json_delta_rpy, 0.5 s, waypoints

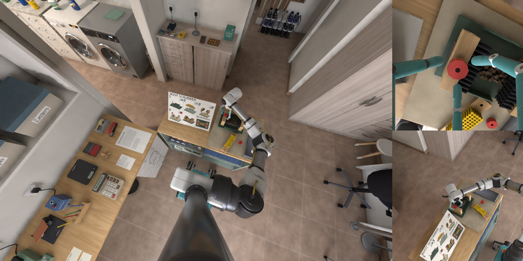R 647 -47 137, 0 0 -100, -9 -100 0, 51, tips 0 -32 200, 28 16 200, -28 16 199. Base. Camera 31 14 1186, 34 13 -93, 34 -94 0

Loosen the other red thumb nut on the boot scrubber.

{"arm": {"position": {"x": -0.1, "y": -0.1, "z": -7.6}, "rotation": {"roll": 0.0, "pitch": -0.1, "yaw": -4.1}, "grip": 0.28, "thumb": {"thumb_x": 0.0, "thumb_y": 2.9, "thumb_z": 0.0}, "index": {"index_x": -2.5, "index_y": -1.5, "index_z": 0.0}, "middle": {"middle_x": 1.9, "middle_y": -1.0, "middle_z": 0.0}}, "base": {"forward": 0.0, "left": 0.2, "turn_left": 0.0}}
